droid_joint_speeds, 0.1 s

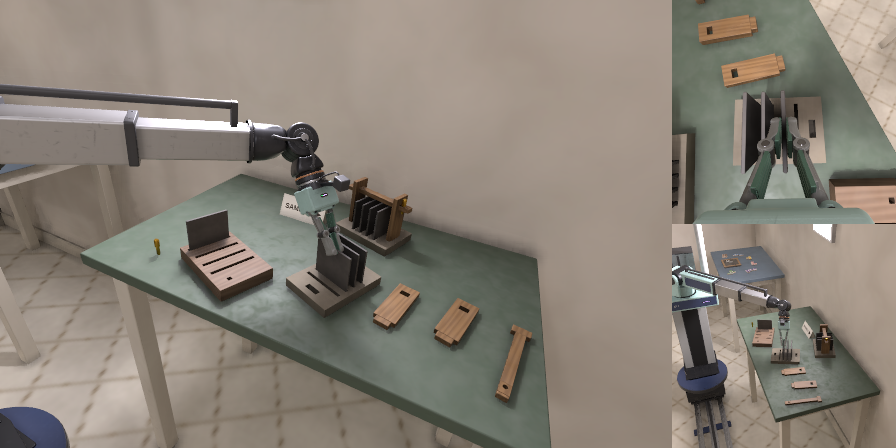R joints -45 87 172 172 -34 -74 73, 736 522 946, 54 -21 -82, -37 -93 0, 5. Torso joints 688. Base. Camera 970 -73 1370, -32 81 -50, 91 41 9

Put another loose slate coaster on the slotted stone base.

[0.00, 0.00, 0.000, 0.000, -0.01, 0.00, 0.00, 0.79, 0.000, 0.000, 0.000, 0.00]
